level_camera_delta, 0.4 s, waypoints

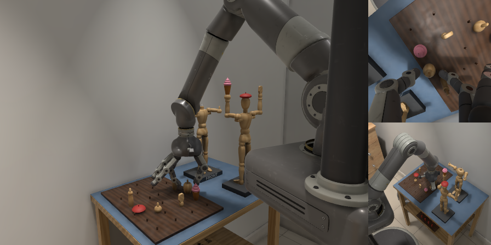R 1 390 885, 0 100 0, -99 0 -12, 45, tips 0 -35 176, 30 125 157, 0 33 178, -30 124 157. Camera 454, -1 19 98, 100 3 0

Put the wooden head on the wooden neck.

R500514500501500499500t500501500i500500500m500500500r500499501
